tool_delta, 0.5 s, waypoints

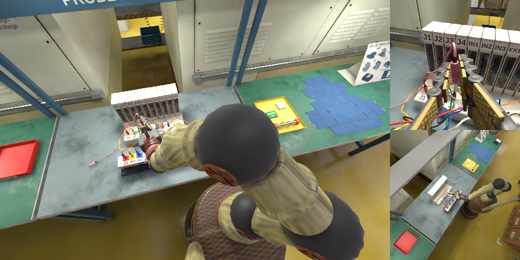R -255 642 433, -47 30 83, 86 -6 51, 12. Base. Camera 924, 0 86 52, 100 0 0

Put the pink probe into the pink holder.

R447509404486481509495 B500500500
